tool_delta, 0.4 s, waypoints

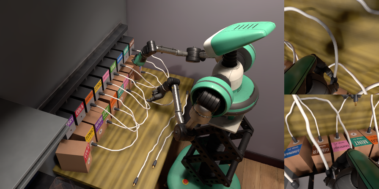R -38 968 1406, -48 30 82, -15 90 -42, 3, tips 16 35 124, 15 61 126, 7 45 62, -10 43 56, -22 42 51. L 55 1174 1214, -88 44 -20, -24 -76 -61, 3, tips 17 -35 123, 16 -60 125, 7 -45 62, -10 -43 55, -22 -42 50. Base. Camera 1264, 0 68 73, 100 0 0

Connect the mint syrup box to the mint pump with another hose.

R488503516500499500497t501522491i505476490m500500499r500500500l500500499 L446500567501500500497t501479491i505524489m500500500r500500500l500499500 B500500500
